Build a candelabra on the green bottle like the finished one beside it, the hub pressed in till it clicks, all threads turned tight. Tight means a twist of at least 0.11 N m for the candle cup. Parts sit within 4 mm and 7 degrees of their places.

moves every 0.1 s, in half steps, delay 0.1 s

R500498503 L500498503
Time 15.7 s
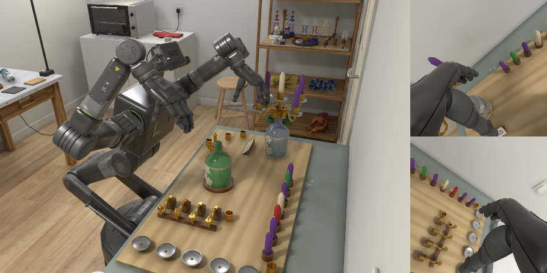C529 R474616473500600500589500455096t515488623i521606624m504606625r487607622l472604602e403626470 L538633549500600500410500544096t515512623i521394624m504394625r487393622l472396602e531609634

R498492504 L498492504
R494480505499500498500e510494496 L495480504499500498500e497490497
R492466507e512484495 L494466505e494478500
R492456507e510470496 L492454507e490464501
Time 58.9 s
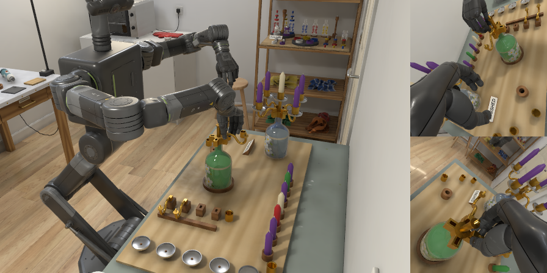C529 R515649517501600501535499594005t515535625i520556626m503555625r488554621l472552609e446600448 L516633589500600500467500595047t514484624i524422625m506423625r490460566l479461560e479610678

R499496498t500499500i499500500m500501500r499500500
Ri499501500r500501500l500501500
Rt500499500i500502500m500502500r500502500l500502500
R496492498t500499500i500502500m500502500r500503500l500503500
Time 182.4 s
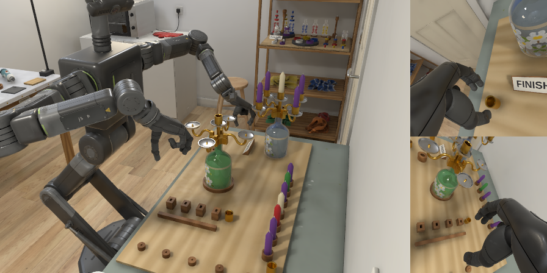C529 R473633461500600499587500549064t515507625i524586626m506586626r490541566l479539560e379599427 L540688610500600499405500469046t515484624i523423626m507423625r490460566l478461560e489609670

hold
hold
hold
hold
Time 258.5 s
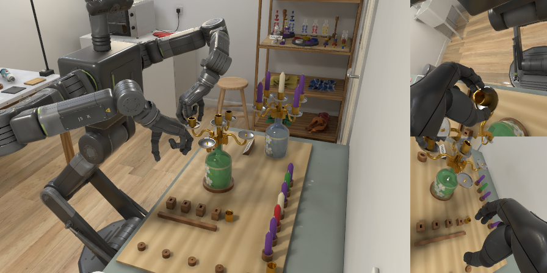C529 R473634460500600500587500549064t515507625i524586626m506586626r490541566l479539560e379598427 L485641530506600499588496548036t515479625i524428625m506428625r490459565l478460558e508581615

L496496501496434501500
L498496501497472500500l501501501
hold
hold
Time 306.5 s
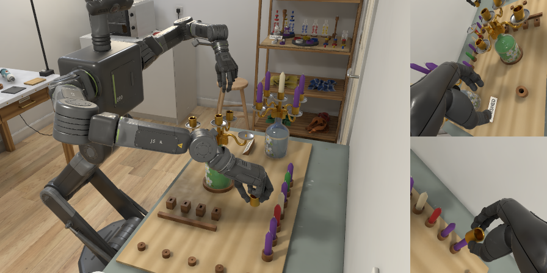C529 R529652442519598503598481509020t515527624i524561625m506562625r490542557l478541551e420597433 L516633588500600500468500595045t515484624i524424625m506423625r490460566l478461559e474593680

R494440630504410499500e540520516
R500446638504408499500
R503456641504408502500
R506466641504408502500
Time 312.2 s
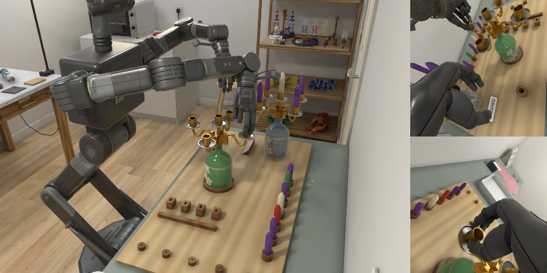C529 R532640508490599489491488401019t516527624i524561625m506561624r490543556l478541551e470589501 L516633589500600500468500595045t515484624i524424625m506423625r490460566l478461559e474593680

hold
hold
hold
R496500501t500511497i499494498m500495498
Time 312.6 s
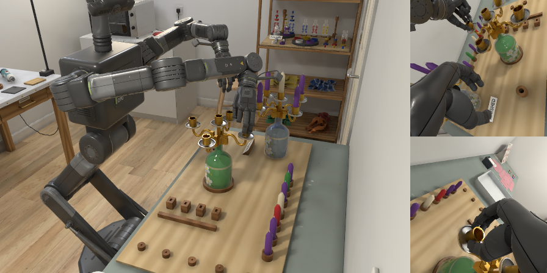C529 R532640508490599488491487401019t517527624i523562626m506562624r490543556l478541551e470589501 L516633589500600500468500595045t515484624i524424625m506423625r490460566l478461559e474593680

R497500500502496499500t500503500i500499500m500499500
R496500498502490499500t500499500i500501500m500501500
R494500500503482500500t500498500i500501500m500501500e497498476 Le500502503
R494500500506456500500t500498500i500502500m500502500e488500441
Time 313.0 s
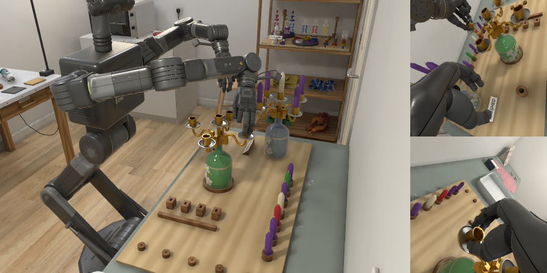C529 R531641508491599488497488401023t517525624i524564626m506563625r490543556l478541551e469589498 L516633589500600500468500595045t515484624i524424625m506423625r490460566l478461559e474593680

R496498498510426496500t500498500i500502500m500502500 Le497498503
R496498498513404497500t499494500i499509499m500507500r500499502l500499501
R495492497516394500500i500510499m500509500r500500504l501497503
R494496500517388501500t499497500i500507500r500499504l501498505
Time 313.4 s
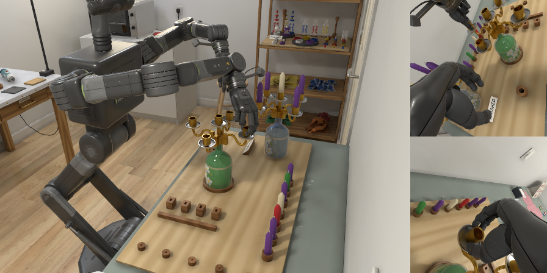C529 R532641508497600493553496415035t516520624i523572625m506570625r490542558l478540552e463586477 L516633589500600500468500595045t515484624i524424625m506423625r490460566l478461559e474593680

R496496498515386502500r500498506l500499503
R497498500514386504500t499500500r500498505l500500502
R499498498514386507500r500499504l500500502
R499498498512388505500
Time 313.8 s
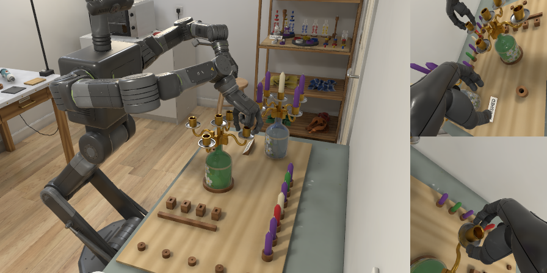C529 R531640509496600500597504478039t515519624i523574626m506573625r490540564l478539556e452590458 L516633589500600500468500595045t515484624i524424625m506423625r490460566l478461559e474593680

R497498497510394502500r500500502l501500502
R497498497507400499500
R499498498507402499500l500500502
R499498498506404498500
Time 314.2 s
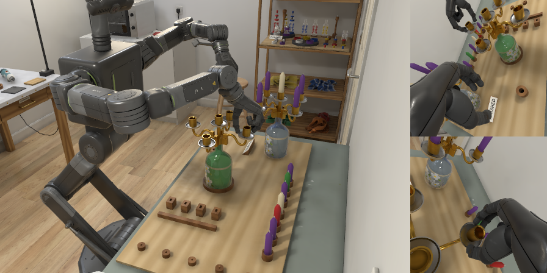C529 R531640508494600501589504546039t515519624i523574626m506573625r490540566l479539558e449599452 L516633589500600500468500595045t515484624i524424625m506423625r490460566l478461559e474593680

R499498498506400498500
R499498498506396498500
R497498500506396498500
R497498500506394498500
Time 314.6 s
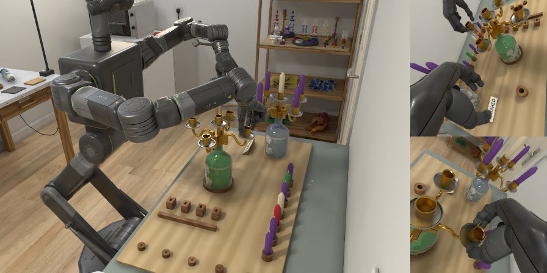C529 R531640508494600501539501592039t515519624i523574626m506573625r490540566l478539559e456606460 L516633589500600500468500595045t515484624i524424625m506423625r490460566l478461559e474593680

R496498501506416498500
R496498501503454497500
hold
R496496495499498498500
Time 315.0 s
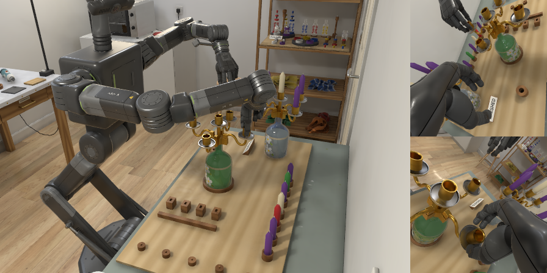C529 R531640509495600502502498600039t515519624i523574626m506573625r490540566l478539559e463606470 L516633589500600500468500595045t515484624i524424625m506423625r490460566l478461559e474593680

hold
Rt500503500i500496500m500498501
R500498500500502500500t500505500i500494500m500496501
R500498497500504500500t500505500i500494500m500496500
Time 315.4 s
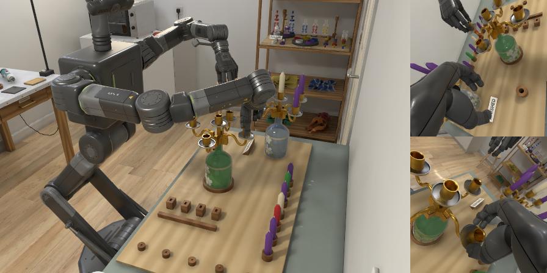C529 R531640509495600502502498600034t515522624i523571626m506572626r490540566l478539559e463606471 L516633589500600500468500595045t515484624i524424625m506423625r490460566l478461559e474593680

R500498497500504500500t500505500i500494500m500494500
R497498497500506500500t500504500i500494500m500494500
R496498498499510498500t500504500i500494500m500495500
R496498498497516500500t500504500i500494500m500494500
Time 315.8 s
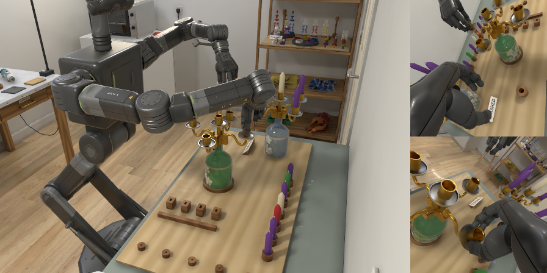C529 R531640508495600502507498600023t515527625i524564626m506566626r490540566l478539559e462606469 L516633589500600500468500595045t515484624i524424625m506423625r490460566l478461559e474593680

R496498498498536501500t500501499i500498499m500498499e476500460
R497498497498558501500t500508498i499496498m500496498r500500499l501500499
R497498497496582501500t502515496i499494498m500494497r500500497l501500497
R497498497496600501500t502519494i499491497m499492496
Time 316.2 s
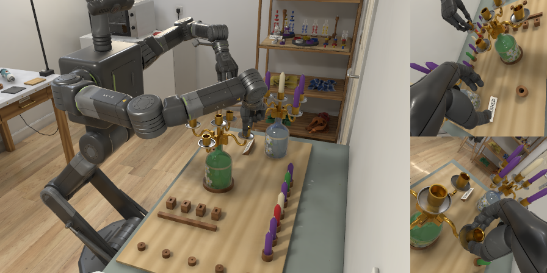C529 R531640508494600501542501591020t515528624i524562625m506564625r490540565l479539558e456606459 L516633589500600500468500595045t515484624i524424625m506423625r490460566l478461559e474593680

R499498498496604501500t502517495r500500497l501500497e454468447
R497498500496604501500t502517495i498490497m499491497r500500497l501501497
R498498501496602501500m500491497r500500497
R498498501496600501500r500500497l500500498e502472506
